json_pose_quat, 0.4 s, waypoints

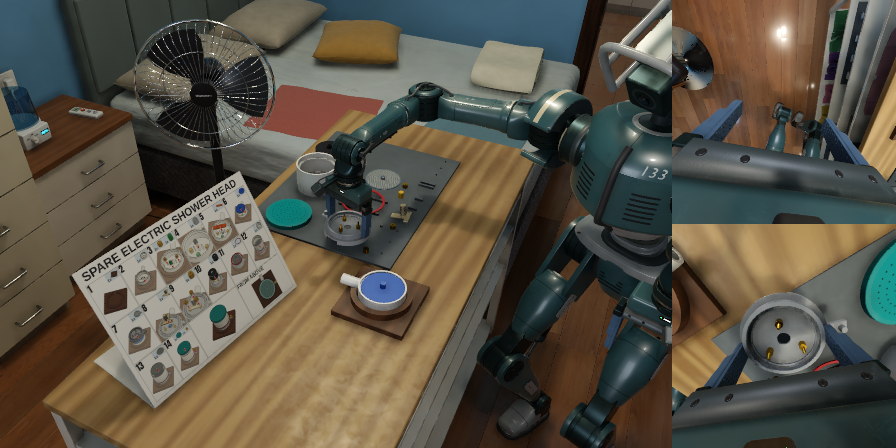R 464 -455 871, -1 0 -100, 16 -99 0, 103. L 436 276 1037, 0 0 -100, 22 -98 0, 110. Base. Camera 1212 490 1802, -48 -63 -61, -80 60 0
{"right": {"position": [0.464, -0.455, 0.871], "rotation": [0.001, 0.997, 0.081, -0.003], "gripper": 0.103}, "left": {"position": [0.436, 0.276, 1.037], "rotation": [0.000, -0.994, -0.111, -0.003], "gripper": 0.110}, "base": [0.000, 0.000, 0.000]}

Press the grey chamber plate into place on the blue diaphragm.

{"right": {"position": [0.489, -0.374, 0.897], "rotation": [0.002, 0.985, -0.170, -0.003], "gripper": 0.093}, "left": {"position": [0.436, 0.276, 1.036]}}
